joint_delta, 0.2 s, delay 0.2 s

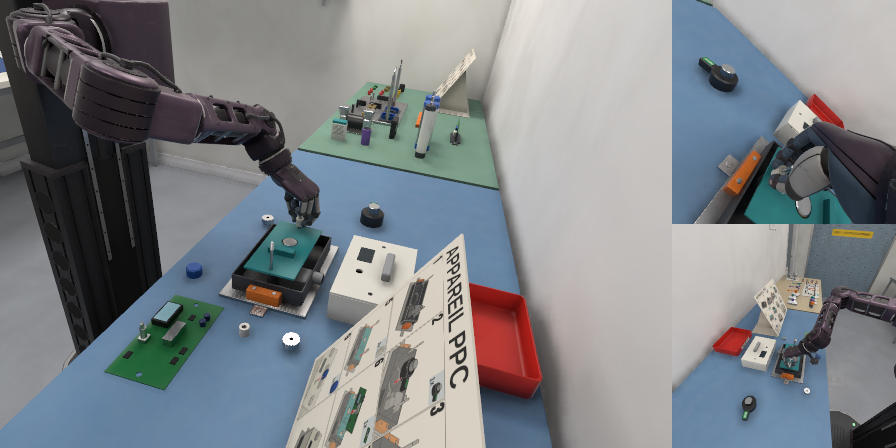R joints 88 27 -109 113 42 -69 91, 490 -1 937, 0 0 -100, 98 18 0, 6, tips 13 28 104, 20 45 105, 5 49 106, -8 34 53, -18 33 48. Torso joints 702. Base. Camera 817 -650 1358, -31 81 -50, 90 42 11

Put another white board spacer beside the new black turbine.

R592501499524589498494494t501513496i499496498m500492496r500500498l501501498 T502 B500500500
